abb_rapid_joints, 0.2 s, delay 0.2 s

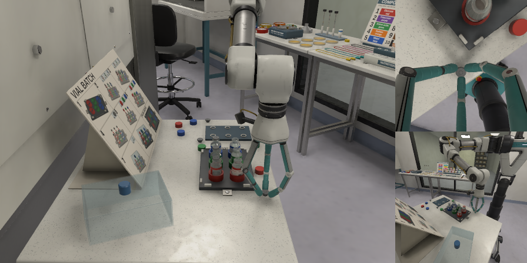R joints 86 59 -118 119 -109 64 64, 345 -221 26, 0 0 -100, -100 -2 0, 15, tips 0 -14 199, 11 7 199, -13 8 199. Torso joints 489. Base. Camera 709 395 536, -27 -85 -45, -95 31 -1
MoveAbsJ [85.7,58.9,-118.1,118.8,-108.8,63.7,63.6], vmax, fine, tool0;
g_MoveTo 14.8;
Set_thumb [0.0,-13.5,199.2];
Set_index [11.4,6.6,199.4];
Set_middle [-12.6,7.8,199.2];
Set_torso [488.6];
Set_base [0.0,0.0,0.0];

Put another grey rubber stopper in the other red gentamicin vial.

MoveAbsJ [94.0,71.2,-116.6,117.7,-100.0,69.2,46.8], vmax, fine, tool0;
g_MoveTo 0.2;
Set_thumb [0.0,-8.5,197.8];
Set_index [5.0,2.9,197.2];
Set_middle [-6.0,3.7,196.9];
Set_base [0.1,-0.1,0.0];
